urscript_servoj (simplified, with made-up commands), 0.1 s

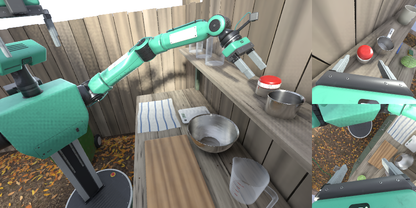R joints 160 7 -103 71 -22 110 -112, 346 36 644, 0 0 -100, 0 100 0, 110. L joints -50 138 51 47 128 -56 -15, 828 513 479, 74 -13 -66, -18 -98 0, 90. Torso joints 655. Camera 887 -74 688, -58 61 -53, 77 63 -11
right: servoj([2.7984, 0.1274, -1.7940, 1.2422, -0.3874, 1.9177, -1.9460])
right: rq_move(0)
left: servoj([-0.8649, 2.4097, 0.8953, 0.8126, 2.2398, -0.9738, -0.2597])
left: rq_move(46)
set_torso([0.655])

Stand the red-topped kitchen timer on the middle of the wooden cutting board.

left: servoj([-0.8704, 2.4114, 0.8959, 0.8112, 2.2404, -0.9693, -0.2595])
